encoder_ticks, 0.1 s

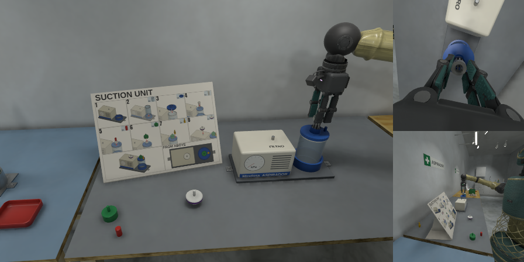R joints 151 77 42 116 106 96 -21, 576 -482 212, -1 0 -100, 82 -57 -1, 30. Torso joints 479. Base. Camera 276 263 597, 66 -52 -54, -63 -78 -1
3766,2920,2520,3366,3253,3135,1811,30,479,0,0,2048

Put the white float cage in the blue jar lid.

3754,2929,2510,3376,3236,3117,1813,24,479,0,0,2048
